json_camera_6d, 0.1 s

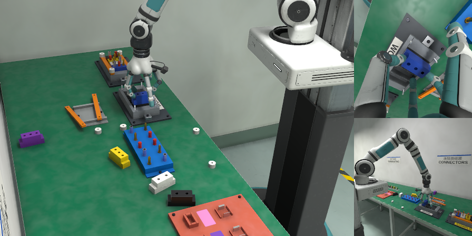R -130 -97 1649, -3 84 53, -100 1 -9, 55, tips 0 -37 147, 101 -33 139, 21 31 147, -18 25 145, -101 -33 139. Base. Camera 884, 3 -85 -53
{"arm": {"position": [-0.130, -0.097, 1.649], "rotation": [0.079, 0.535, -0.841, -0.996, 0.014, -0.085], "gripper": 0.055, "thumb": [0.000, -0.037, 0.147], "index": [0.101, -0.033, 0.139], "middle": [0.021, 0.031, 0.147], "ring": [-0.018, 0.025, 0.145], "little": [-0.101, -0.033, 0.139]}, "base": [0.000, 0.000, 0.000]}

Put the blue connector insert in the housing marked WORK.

{"arm": {"position": [-0.130, -0.095, 1.648], "rotation": [0.077, 0.535, -0.842, -0.996, 0.013, -0.083], "gripper": 0.036, "thumb": [0.000, -0.023, 0.143], "index": [0.096, -0.031, 0.142], "middle": [0.014, 0.018, 0.143], "ring": [-0.014, 0.019, 0.143], "little": [-0.096, -0.031, 0.142]}, "base": [0.000, 0.000, 0.000]}
